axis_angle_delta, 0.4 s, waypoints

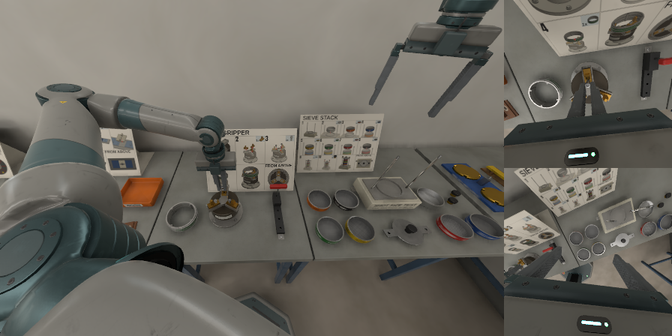R 703 -96 473, 0 0 -100, 0 -100 0, 128. L 420 344 152, 0 0 -100, 51 -86 0, 12. Base. Camera 126 42 683, 60 34 -72, 49 -87 0

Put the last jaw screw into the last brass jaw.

right position: 0.0 0.0 0.0; rotation: 0.79 -0.61 -0.02 0.1
left position: 0.1 -0.1 -1.6; gripper: 0.0
base: 0.0 0.0 0.0
